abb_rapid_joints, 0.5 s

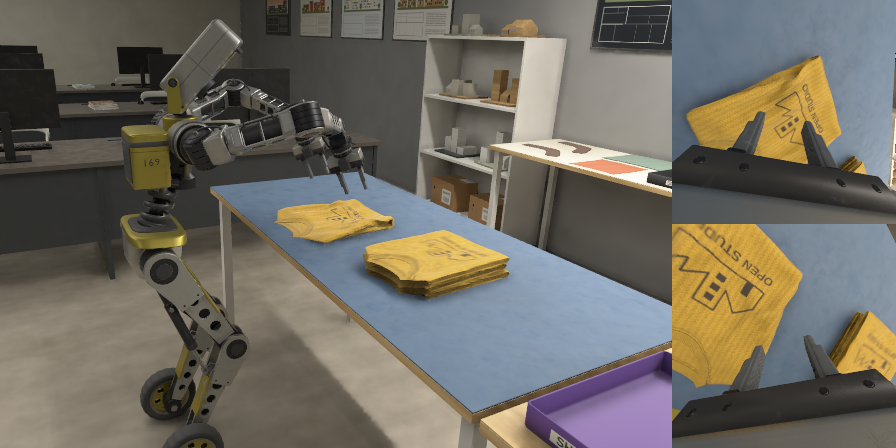R joints 114 34 -119 92 -92 69 7, 553 -196 166, 35 -12 -93, 71 -61 35, 55. L joints 111 22 -115 89 -86 58 118, 544 55 160, 35 -13 -93, 71 -61 35, 52. Torso joints 378. Base. Camera -357 -1731 646, 45 83 -32, 88 -47 3
T_ROB_R: MoveAbsJ [114.0,34.2,-118.9,92.3,-92.0,68.8,6.5], vmax, fine, tool0;
T_ROB_R: g_MoveTo 54.7;
T_ROB_L: MoveAbsJ [111.3,21.6,-115.4,89.3,-85.6,58.2,117.7], vmax, fine, tool0;
T_ROB_L: g_MoveTo 51.6;
Set_torso [378.1];
Set_base [0.0,0.0,0.0];

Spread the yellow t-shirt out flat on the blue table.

T_ROB_R: MoveAbsJ [117.2,38.7,-117.7,97.9,-83.9,76.2,23.7], vmax, fine, tool0;
T_ROB_L: MoveAbsJ [112.3,23.1,-113.6,95.6,-79.0,63.7,99.6], vmax, fine, tool0;
